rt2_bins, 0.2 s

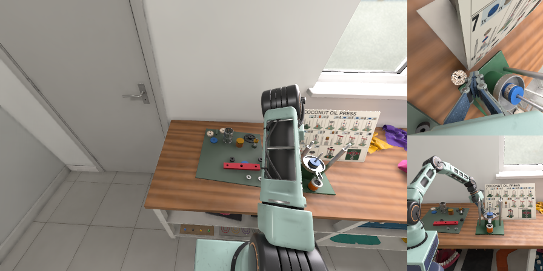R 559 -337 58, -16 -39 -91, -35 -84 42, 0. Base. Camera 1 140 737, 70 4 -71, 6 -100 0

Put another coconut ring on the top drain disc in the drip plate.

0 128 128 127 128 128 126 251 128 128 128
